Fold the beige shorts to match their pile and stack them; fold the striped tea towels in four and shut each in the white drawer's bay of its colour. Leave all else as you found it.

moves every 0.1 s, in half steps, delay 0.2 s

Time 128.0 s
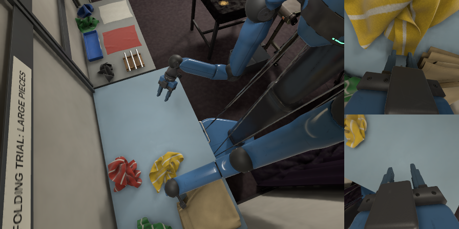C566 R477713371463582456419496559047e576683393 L494755248500600500594500534037e564667274

L500504500500500500493
L500506500
L502506499500500500492
L503506501
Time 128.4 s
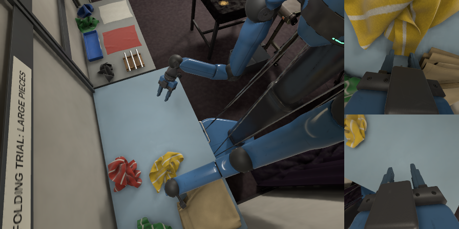C566 R477713371463582456419496559047e576683393 L494755248500600500594500534040e563667274

L501506502
L500506500
L500506500500500500496
hold
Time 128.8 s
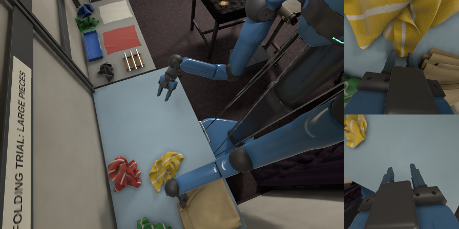C566 R477713372463582456419496559047e576682393 L494756248500600500594500534032e563666274

L500508500
hold
L501506502498500501493
hold
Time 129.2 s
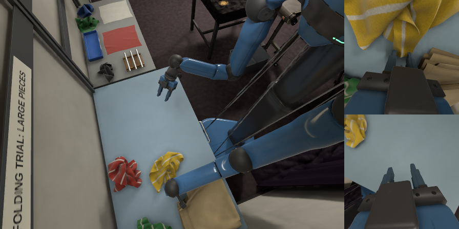C566 R477713372463582456419496559047e576682393 L494756248500600500594500534029e562666274

hold
hold
L502508499500500500495
L502506499
hold
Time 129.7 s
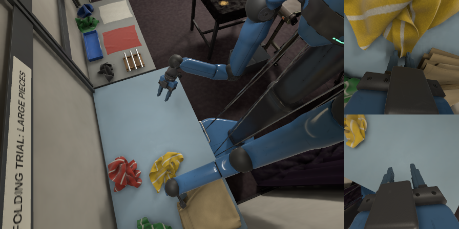C566 R477713372463582456419496559047e576683393 L494756248500600500594500534018e563666274

hold
L500508500500500500494
hold
L502508499498500501493
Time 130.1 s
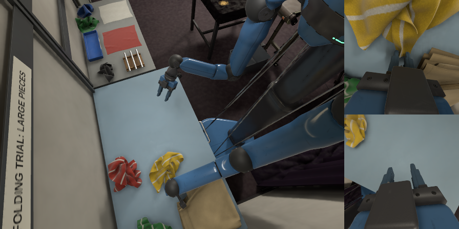C566 R477713372463582456419496559047e576683393 L494756248500600500594500534014e563666274

L500506500498500501493
L503506501
L503508501
hold
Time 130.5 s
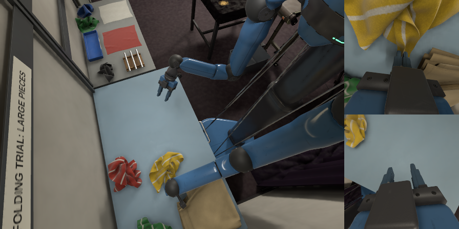C566 R477713372463582456419496559047e576683393 L493756248500600499594501534006e563666274

L503506501500500500490
hold
hold
hold
hold
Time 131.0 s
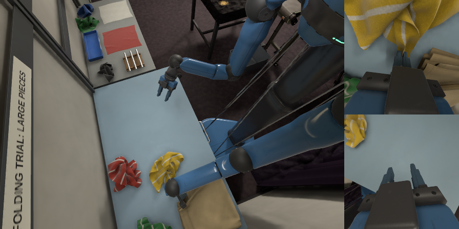C566 R477713372463582456419496559047e576683393 L494756248500600500594501534005e563667274

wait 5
L501498502
L502494504
L500486504
L499472507499500503500
L497462511498500505500
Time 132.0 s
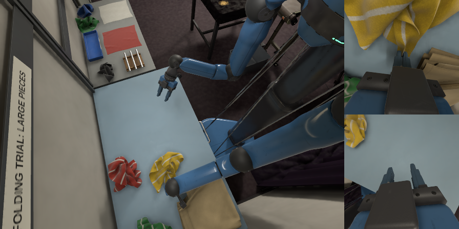C566 R477713371463582456419496559047e576683393 L494755249500600500594500534005e564667274

L499460514498498505500
L498458517498498505500
L496458518498500508500
L496460518498502508500
